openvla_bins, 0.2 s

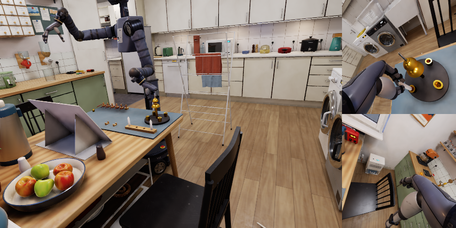R -874 -548 1495, 7 93 36, -84 25 -48, 96, tips 15 -12 123, 21 106 124, 4 106 125, -13 107 122, -28 104 102. L -124 -89 1361, 9 93 35, -99 5 12, 3, tips 15 -36 124, 24 -55 126, 6 -54 125, -10 -42 56, -22 -42 51. Base. Camera 1270, -7 -93 -35

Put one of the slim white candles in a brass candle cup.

128 128 128 128 128 128 255 128 128 128 128 128 128 128 128 128 128 128 128 128 128 128 127 131 129 127 130 123 0 128 128 128 128 128 128 128 128 128 128 128 128 128 128 128 128 128 128
